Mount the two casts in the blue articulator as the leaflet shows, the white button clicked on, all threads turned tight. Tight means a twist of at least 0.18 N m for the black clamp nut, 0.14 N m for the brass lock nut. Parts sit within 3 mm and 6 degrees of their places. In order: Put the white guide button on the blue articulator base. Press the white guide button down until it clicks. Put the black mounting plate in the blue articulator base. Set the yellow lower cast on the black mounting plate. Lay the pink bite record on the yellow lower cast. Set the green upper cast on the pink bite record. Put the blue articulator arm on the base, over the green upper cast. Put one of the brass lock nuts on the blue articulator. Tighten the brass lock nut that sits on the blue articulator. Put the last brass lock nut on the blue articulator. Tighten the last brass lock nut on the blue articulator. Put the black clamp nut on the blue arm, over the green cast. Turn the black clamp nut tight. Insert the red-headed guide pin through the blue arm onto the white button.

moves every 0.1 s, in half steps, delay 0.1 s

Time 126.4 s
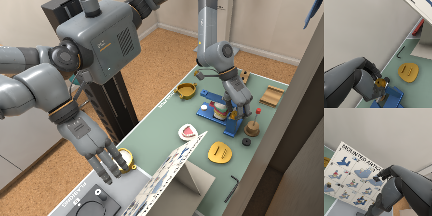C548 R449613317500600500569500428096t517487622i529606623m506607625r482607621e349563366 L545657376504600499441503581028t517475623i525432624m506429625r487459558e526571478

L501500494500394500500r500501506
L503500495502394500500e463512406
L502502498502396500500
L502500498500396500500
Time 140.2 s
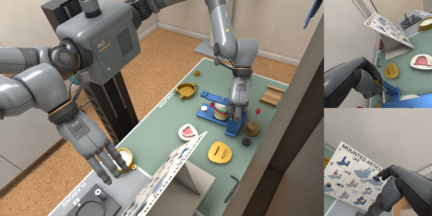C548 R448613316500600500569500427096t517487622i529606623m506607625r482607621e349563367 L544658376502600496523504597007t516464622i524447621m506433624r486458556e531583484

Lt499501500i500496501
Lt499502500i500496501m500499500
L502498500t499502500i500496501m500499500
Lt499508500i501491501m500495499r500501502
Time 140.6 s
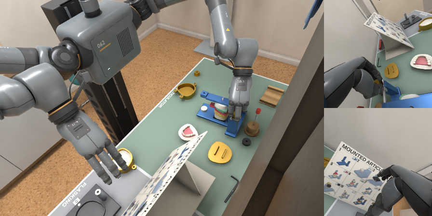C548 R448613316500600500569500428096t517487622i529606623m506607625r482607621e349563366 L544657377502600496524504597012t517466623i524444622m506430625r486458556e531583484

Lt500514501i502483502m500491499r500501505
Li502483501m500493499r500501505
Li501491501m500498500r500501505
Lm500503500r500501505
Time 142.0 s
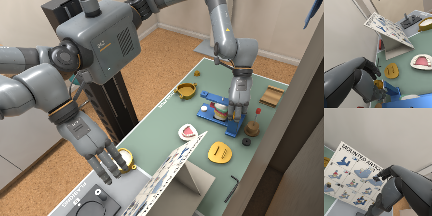C548 R448613316500600500569500428096t517487622i529606623m506607625r482607621e349563366 L544657376502600496523504597038t516480624i526426624m506426624r487460566e531583484

L506500499t500488500i499511500m500511500
L502500500500502500500t501496499i500501500m500501500
Lt502485495i500504498m500506496r500500498
L502502502500502500500t504470486i499511495m500514492r500500497
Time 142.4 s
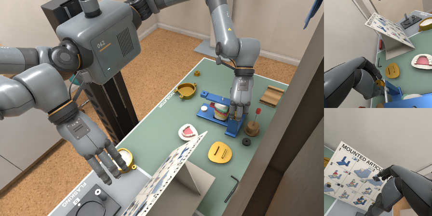C548 R448613316500600500569500427096t517487622i529606623m506607625r482607621e349563367 L545657376502600496524504597021t517471623i525435624m506432625r487460566e531584483

Lt504466483i499516494m500518491
L500498500500504500500t502475489i499508497m500516494r500500497
L504498497500508500500t501475488i499508497m500519492r500500497
L504498497500514500500t501473486i499510496m500521490
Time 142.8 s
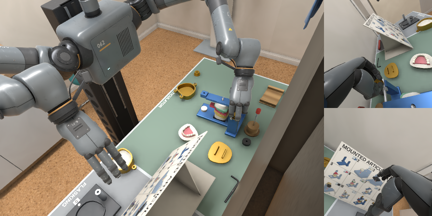C548 R448613316500600500569500428096t517487622i529606623m506607625r482607621e349563366 L545657376502600496527503596009t520463620i525441622m506432624r487460563e531585483

L506498499500530500500t501471484i499511496m500521490r500500497
L506498501498540500500t501467482i499515494m500526488e503532479
L506500499498528500500t500471485i499510497m500527488r500499497
Lt499473486i499511496m500526488
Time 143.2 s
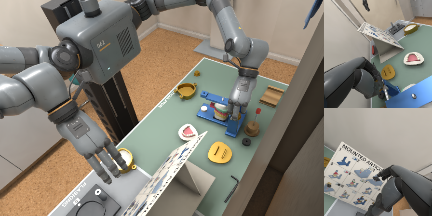C548 R448613317500600500569500428096t517487622i529606623m506607625r482607621e349563367 L545657377501600495547504588002t522458619i524447620m506434624r487460559e532590481

Lt497474487i499510496m500525489r500499498
L506502499500502500500t496479490i499508497m500521491r500499499
L506502499t494484494i500505499m500518493r500499499
Lt493490496i500502499m500516494r500499499
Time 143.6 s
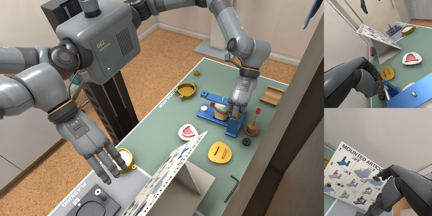C548 R448613316500600500569500427096t517487622i529606623m506607625r482607621e349563366 L545657377500600496549504587001t522459620i524447621m506434625r487458557e532591480

Lt494494498i500501500m500511496
L504504499t498497499m500504499
L502504500t500500499i500500499m500500499r500501501
Lt500500499i500499499m500499499
Lt500501499i500498499m500499499
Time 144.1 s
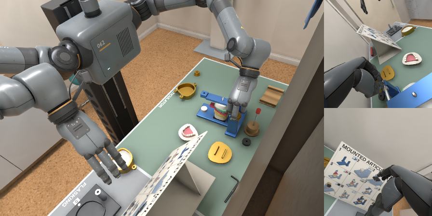C548 R448613316500600500569500427096t517487622i529606623m506607625r482607621e349563366 L544657377500600495549504587005t522461621i524446621m506433625r487458557e532591480

L502502500500498500500t500502500i500497501m500498500
Lt499509501i501492502m500495500r500500501
L502500498500494498500t496517503i501485503m500492500r500501505
L503500495500488500500t494519503i502482503m500495500r500501505
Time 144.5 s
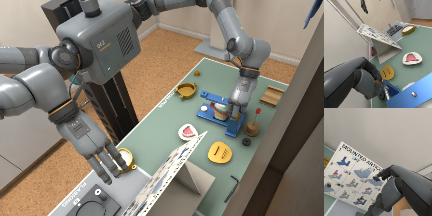C548 R448613316500600500569500428096t517487622i529606623m506607625r482607621e349563366 L545657377500600495548504588014t522465621i525441622m506429625r487459558e532591480

L503500494500472500500t496511502i501489502m500499500r500501506
L503500494500456500500t498503501i500497501m500503500r500500505
L501496496500452500500e489446508
L500498498500458500500
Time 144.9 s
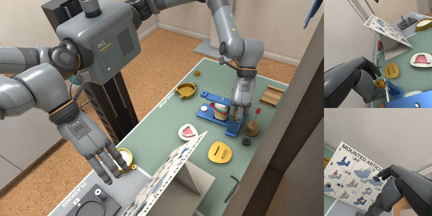C548 R449613316500600500569500428096t517487622i529606623m506607625r482607621e349563366 L546657375502600496525503597035t517479623i526428625m506427625r487460565e531586482

L500498500500474500500r500500501
L500500500
hold
hold
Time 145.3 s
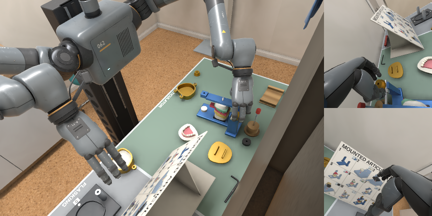C548 R448613316500600500569500428096t517487622i529606623m506607625r482607621e349564366 L546657375502600497509503599033t517478624i526429625m506428625r487460566e529579482

hold
hold
L502500500t500494500i499506500m500506500
L504500499500502500500t500489500m500511500
Lt500495500i499506500m500506500
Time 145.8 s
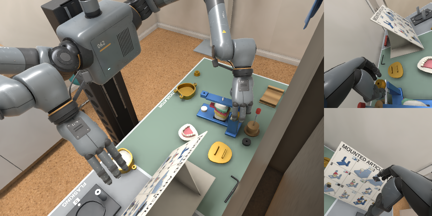C548 R448613316500600500569500428096t517487622i529606623m506607625r482607621e349564366 L546657375502600496510503599031t517477624i526430625m506429625r487460567e529579482

L500500502500502500500t500501500i499506500m500506500
L500500500500508498500t501489497i499507498m500504498r500500499
L500502500500516500500t502473490i499514495m500512494r500500497
L500502500500530500500t504466486i499516493m500515492
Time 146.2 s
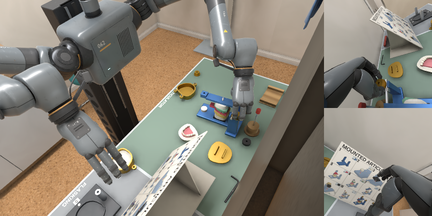C548 R448613316500600500569500428096t517487622i529606623m506607625r482607621e349563367 L546657375502600496513503599019t517473624i525436625m506437625r487460566e530580482

L500500502500542500500t503474490i499512495m500511495r500500497
L500498500500532500500t503472489i499514495m500513495r500500497
Lt501470488i499518494m500515494r500500497
Lt500467485i498520493m500516492r500500497
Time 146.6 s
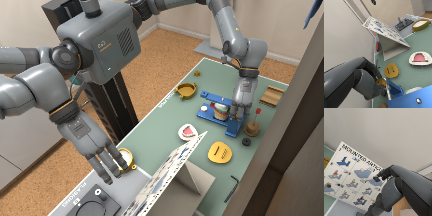C548 R449613316500600500569500428096t517487622i529606623m506607625r482607621e349563367 L547657375501600496536503593015t520469623i525436624m506438624r487460563e531588481

Lr500500497
L498500500500504500500t499471488i499516494m500513494
L498500500500518502500t498474490i499515495m500511495r500499498
L496500501500530502500t497476491i499514495m500510495r500499498
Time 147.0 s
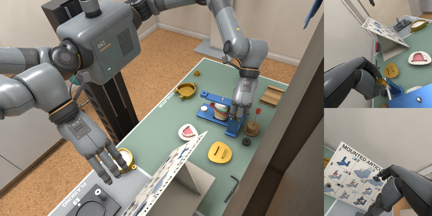C548 R449613316500600500569500428096t517487622i529606623m506607625r482607621e349563366 L547657375502600496537503593015t520469623i525437625m506439624r487460559e531589481

L496500501500524500500t497478492i499513495
L494500503500510500500t496480493i499513496m500508496r500499499
hold
Lr500499499
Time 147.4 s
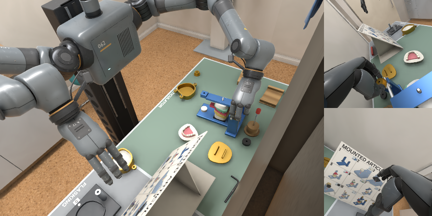C548 R449613316500600500569500428096t517487622i529606623m506607625r482607621e349563367 L547657375501600495550504586015t520469623i525436625m506439624r487458557e532593478

Lt496484495i499511497m500506497
L494498501t499495499i500504499m500502499e499494494
Lt500501500i500499500m500499500r500501501
Lt500501500m500499500
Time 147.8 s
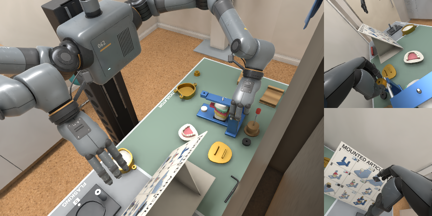C548 R449613316500600500569500428096t517487622i529606623m506607625r482607621e349563366 L547657375501600495550504586016t521470623i525436625m506439624r486457556e531592478

Lt499501500i500498500m500498500
Lt499502500i500498500m500498500
L498498502t499505500i501494500m500493500r500500501
Lt498509500i501493500m500489500r500501505
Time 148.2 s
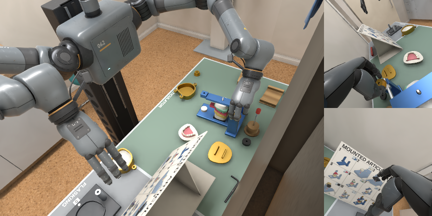C548 R448613316500600500569500427096t517487622i529606623m506607625r482607621e349563366 L546657375500600495551504586022t520473623i525433625m506436624r487459557e531592478

Lt498507500r500501505
L500500500t498504500m500495500r500501506
Lr500500505
L500488500t499504500i500496500m500497500r500500504
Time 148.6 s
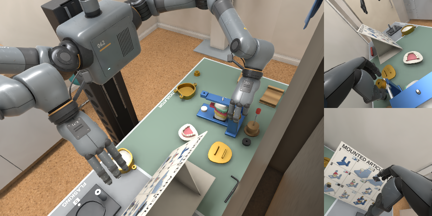C548 R448613316500600500569500427096t517487622i529606623m506607625r482607621e349563367 L546657375500600495551504586037t518480623i526427625m506426624r487460563e531592478

L500466500t499505500i501494500m500495500
L497450510
L492446531500502500500
L486458560500506500500e502470560
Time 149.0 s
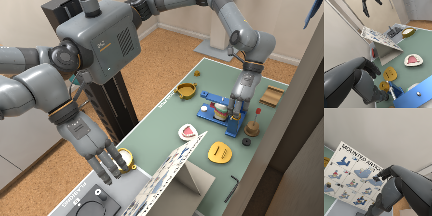C548 R448613316500600500569500427096t517487622i529606623m506607625r482607621e349563366 L546649377501600495551504586047t517485623i526421625m506421624r487460566e531589480

L478474590500508500500t500501500e500470587
L474492608502510502500e494480604
L471504615502512502500e488488605
L471512615502512502500e482494601
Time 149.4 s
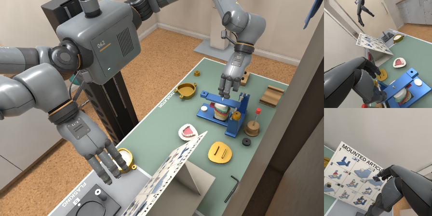C548 R448613316500600500569500428096t517487622i529606623m506607625r482607621e349563366 L541645397500600495556504583048t517485623i526421625m506421624r487460566e531583497

L471516613502512502500e475496596
L471520613502514502500e470500591
L471526613502514502500e464500588
L471530613502514502500e458498580
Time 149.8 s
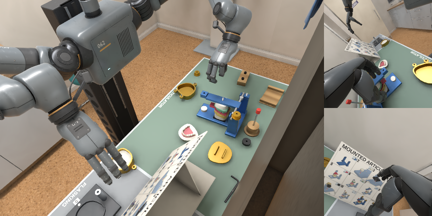C548 R448613316500600500569500428096t517487622i529606623m506607625r482607621e349563366 L534648422500600496564504577048t517485623i526421625m506421624r487460566e526582519

L471536611503514504500e455498573
L472540609503512504500
L472542609502512502500
L472544609502512502500
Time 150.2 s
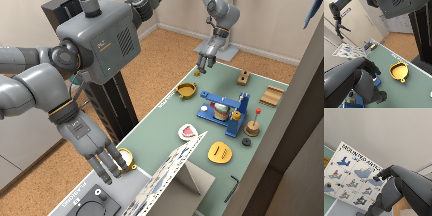C548 R448613316500600500569500428096t517487622i529606623m506607625r482607621e349563366 L528656446498600496570504571048t517485623i526421625m506421624r487460566e516582536

L472546607502512502500
L475552600502512502500
L478562588502510502500
L483564565
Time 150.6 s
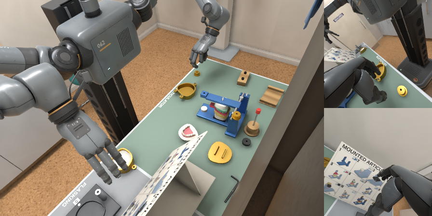C548 R448613316500600500569500428096t517487622i529606623m506607625r482607621e349563366 L522667468497600497576504565048t517485623i526421625m506421624r487460566e504581548

L492556531502504500500
L499540510
L502518500
L500504500500500500500
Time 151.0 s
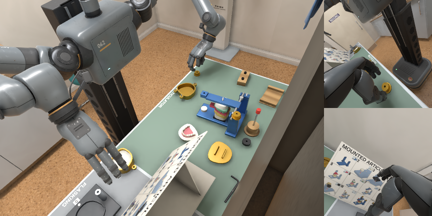C548 R449613316500600500569500427096t517487622i529606623m506607625r482607621e349563366 L521677475497600498578504563048t517485623i526421625m506421624r487460566e503581549

L498500500
hold
hold
hold
L498516498
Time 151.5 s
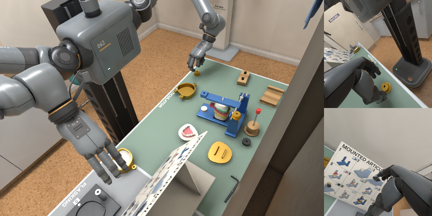C548 R448613316500600500569500427096t517487622i529606623m506607625r482607621e349563366 L520677475497600498578504563048t517485623i526421625m506421624r487460566e503582549

L494534497
L495540497
L500538498
L500530500
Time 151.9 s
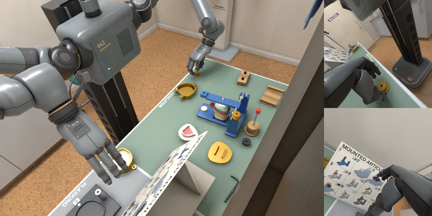C548 R448613316500600500569500428096t517487622i529606623m506607625r482607621e349563366 L520683474497600498578504562048t517485623i526421625m506421624r487460566e506583547

L498522500
L498510500
L500504500
hold
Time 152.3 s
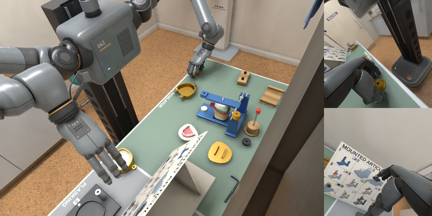C548 R448613316500600500569500428096t517487622i529606623m506607625r482607621e349563366 L520688474497600498578503562048t517486623i526421625m506421624r487460566e508585546

hold
L500498500t500494500i499506500m500505500
L500492502t500489500i499512500m500511500
Lt500488500i499513500m500512500
L500496500t500490500i499513499m500512500
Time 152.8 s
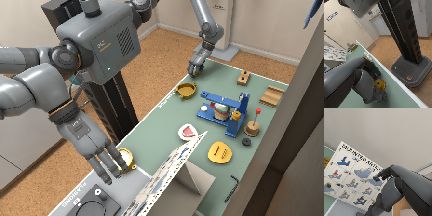C548 R449613316500600500569500428096t517487622i529606623m506607625r482607621e349563366 L520687474497600498578503563039t517481623i526426625m506425625r487460566e508585546

Lt500491500i499507499m500511500
Lt500492500i499506500m500505500
Lt500501500i500501500m500500499
Lt500497498i500502499m500502498r500500499
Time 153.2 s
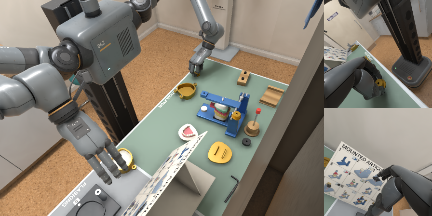C548 R448613316500600500569500428096t517487622i529606623m506607625r482607621e349563366 L520687474497600498578504563019t517472624i525437625m506437625r487460566e507585546

Lt501492497i500504498m500505497r500500497
Lt501492498i500503499m500504499
Lt500492498i500504499m500505499r500500497
Lr500500497
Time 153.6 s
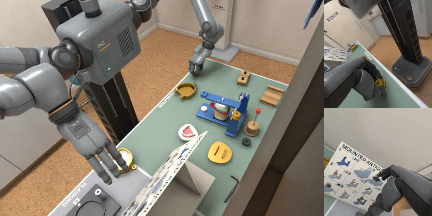C548 R448613316500600500569500428096t517487622i529606623m506607625r482607621e349563366 L520687474497600498578504563018t517472623i525438624m506437624r487460564e507585546

L500496500
L500476500r500500497
L500450500
L500420500r500500497
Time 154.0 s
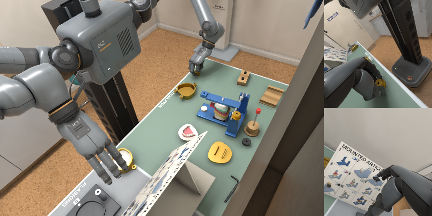C548 R449613316500600500569500427096t517487622i529606623m506607625r482607621e349563366 L520685474497600498578504563017t517472623i525439624m506437625r487460561e506584547

L498404500
L498416500t501490498i500505499m500506498r500499498
L500440500t501489498
L502468500t501488497m500507497r500499499
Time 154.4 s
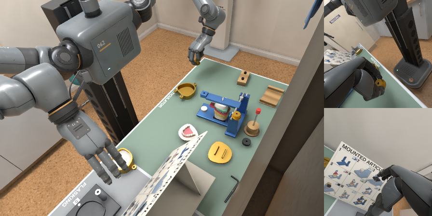C548 R448613316500600500569500428096t517487622i529606623m506607625r482607621e349563366 L519667474498600498578503563017t517472623i525439624m506437625r487459558e498579551

L502490500i500506498r500499499
Lr500499499
Lr500499499
B500500499
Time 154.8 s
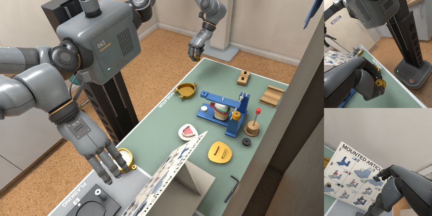C548 R449613316500600500569500428096t517487622i529606623m506607625r482607621e349563366 L520662474497600498578504563017t517472623i525439624m506437624r487458557e496578552

B500500490
B499500472
R498500498 B497500453
L497498496 B497500441
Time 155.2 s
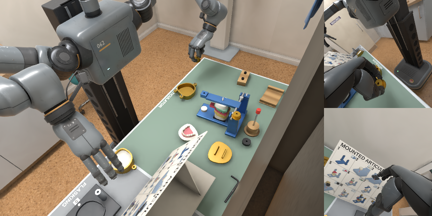C548 R444613316500600500567500425096t517487622i529606623m506607625r482607621e346563369 L520663471497600498580504560017t517472623i525439624m506437624r486457556e499578549

R494500499 B497500439
B497500446
B497500458
B499500476
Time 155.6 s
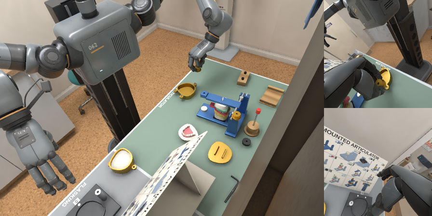C548 R416613312500600500552500415096t517487622i529606623m506607625r482607621e329563383 L518662452497600499589504545017t517472623i525439624m506437624r486457556e512578533

L503500504
R504500499
hold
hold
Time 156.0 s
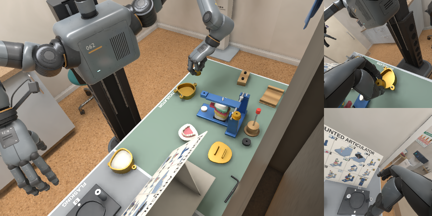C548 R409613313500600500549500413096t517487622i529606623m506607625r482607621e326563386 L518662448497600499591504541017t517472623i525439624m506437624r486457556e515578529

hold
hold
hold
hold
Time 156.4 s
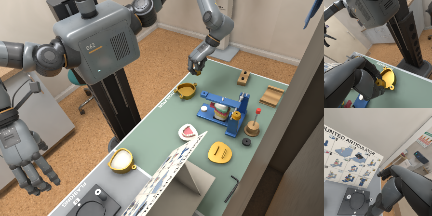C548 R410613313500600500549500413096t517487622i529606623m506607625r482607621e326563386 L518662448497600499591504541017t517472623i525439624m506437624r486457556e515578529

L514492484
L532484465
L549474445
L563468429
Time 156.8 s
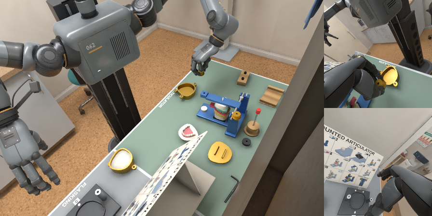C548 R410613313500600500549500413096t517487622i529606623m506607625r482607621e326563386 L523660443497600499591504541017t517472623i525439624m506437624r486457556e518579526

L572464420
L576462417
L572462420500496500500
L563466429500486500500
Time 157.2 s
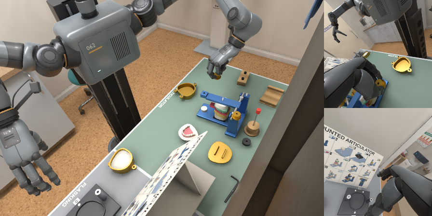C548 R410613313500600500549500413096t517487622i529606623m506607625r482607621e326563386 L539652425496600499591504541017t517472623i525439624m506437624r486457556e529583512

L546476449500464498500
L526484472498442498500
L516490488498430498500
R501498504 L513492490500428498500
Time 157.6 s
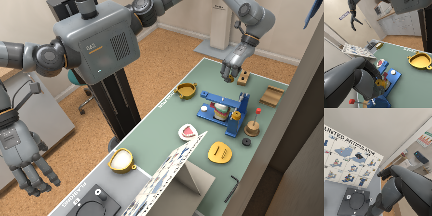C548 R410613312500600500549500413096t517487622i529606623m506607625r482607621e326563386 L548648415496600498573504568017t517472623i525439624m506437624r486457556e532585506

L513492488500428498500
L514494486500428498500
R498500498 L512496484500428498500
L510496486498428498500
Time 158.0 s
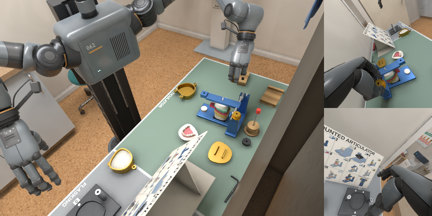C548 R410613313500600500549500413096t517487622i529606623m506607625r482607621e326563386 L551646412499600498528502596017t517472623i525439624m506437624r486457556e527582515

L509494491498428498500
L509494491498428498500
L508496487498430498500
L510496485498430498500
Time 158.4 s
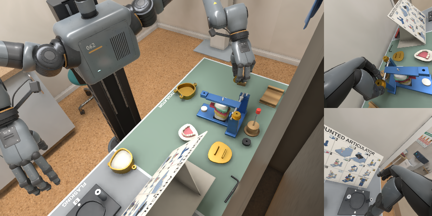C548 R410613313500600500549500413096t517487622i529606623m506607625r482607621e326563386 L554645409501600497474503596017t517472623i525439624m506437624r486457556e524581519

L510496485498428498500
L510496486498428500500e518504471
L511496488498430500500
L510494486500430498500
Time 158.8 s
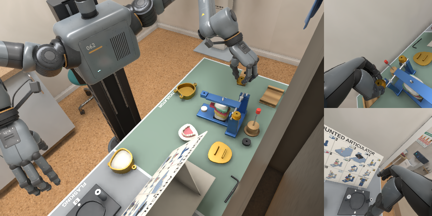C548 R410613313500600500549500413096t517487622i529606623m506607625r482607621e326563386 L556644406502600497428503570017t517472623i525439624m506437624r486457556e527583516

L510498486500428500500t502487497m500507498
L512498484500430500500
L512502484500436500500
L511504488500444500500
